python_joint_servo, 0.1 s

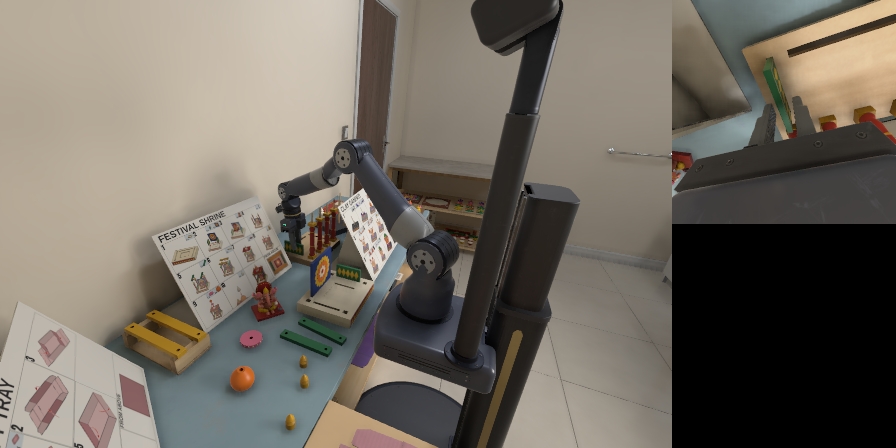R joints 16 57 58 -2 71 -13, 594 -159 63, -11 0 -99, -3 -100 1, 26. Torso joints 477. Base. Camera -4 801 632, 37 -84 -39, -91 -42 3
arm.servo_j([0.278, 0.993, 1.019, -0.034, 1.236, -0.235])
arm.gripper.move(0.026)
torso.move(0.477)
base.move(0.000, 0.000, 0.000)

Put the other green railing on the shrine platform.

arm.servo_j([0.277, 0.998, 1.015, -0.034, 1.234, -0.234])
